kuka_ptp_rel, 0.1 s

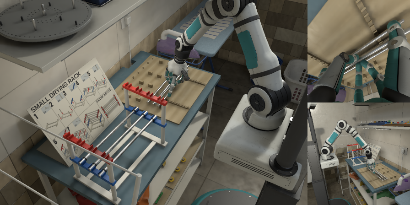R joints 27 32 112 12 26 -37, 550 -218 938, 20 0 -98, 98 0 20, 8, tips 0 -12 146, 99 -32 140, 6 10 146, -7 10 145, -97 -32 142. Torso joints 746. Base. Camera -2 918 1921, 38 -64 -67, -86 -51 0

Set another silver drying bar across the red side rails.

PTP_REL {A1 -2.10, A2 -1.38, A3 0.07, A4 0.35, A5 0.05, A6 2.44}
GRIP(0.0)
SET_index({index_x -1.6, index_y 0.5, index_z 1.0})
